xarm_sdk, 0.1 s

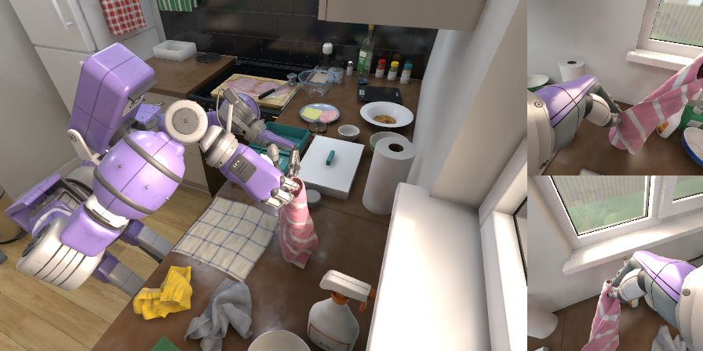R 636 -103 361, 42 51 -75, 74 -67 -4, 0, tips 16 43 124, 23 52 126, 4 47 125, -13 46 122. L 599 38 246, 30 -59 -75, -92 -38 -7, 0, tips 15 -40 125, 21 -49 125, 5 -49 126, -13 -47 121. Base. Camera 724 -506 754, -24 71 -66, 96 29 -5
right.set_servo_cartesian([636.5, -102.9, 360.7, -177.1, -41.3, 46.0])
right.set_gripper_position(0)
right.move_thumb(15.6, 42.6, 124.2)
right.move_index(22.5, 52.1, 126.2)
right.move_middle(3.6, 46.7, 125.2)
right.move_ring(-12.6, 46.5, 121.9)
left.set_servo_cartesian([598.6, 37.6, 246.4, -174.3, -41.0, -71.3])
left.set_gripper_position(0)
left.move_thumb(14.8, -40.2, 124.8)
left.move_index(21.2, -49.1, 125.3)
left.move_middle(4.8, -49.0, 125.9)
left.move_ring(-12.6, -46.7, 121.4)
base.move(0.0, 0.0, 0.0)

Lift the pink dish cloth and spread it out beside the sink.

right.set_servo_cartesian([633.8, -106.5, 356.8, -179.4, -40.1, 53.4])
right.move_thumb(20.5, 79.5, 102.6)
right.move_index(17.8, 25.5, 113.0)
right.move_middle(5.4, 36.4, 118.7)
right.move_ring(-12.6, 47.0, 121.9)
left.set_servo_cartesian([599.7, 50.6, 256.3, -173.5, -39.1, -74.7])
left.move_thumb(20.6, -80.1, 102.4)
left.move_index(18.2, -24.7, 112.1)
left.move_middle(4.9, -37.0, 119.1)
left.move_ring(-12.6, -46.6, 121.4)
